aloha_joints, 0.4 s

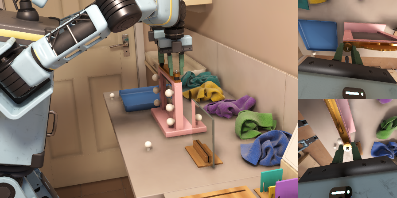R joints 137 16 -120 79 -56 79 149, 525 -95 239, 1 -1 -100, 99 -12 1, 25. L joints 122 24 -96 81 -75 93 -134, 525 119 237, 0 -1 -100, -19 -98 1, 25. Torso joints 487. Base. Camera 186 -1296 586, 18 92 -33, 97 -21 -6
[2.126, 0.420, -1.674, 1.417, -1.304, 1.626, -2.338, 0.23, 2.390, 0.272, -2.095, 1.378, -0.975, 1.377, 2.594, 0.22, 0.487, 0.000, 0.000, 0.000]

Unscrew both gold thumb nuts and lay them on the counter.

[2.159, 0.417, -1.727, 1.418, -1.271, 1.593, -1.854, 0.00, 2.354, 0.292, -2.033, 1.384, -1.029, 1.405, 2.131, 0.00, 0.487, 0.000, 0.000, 0.000]
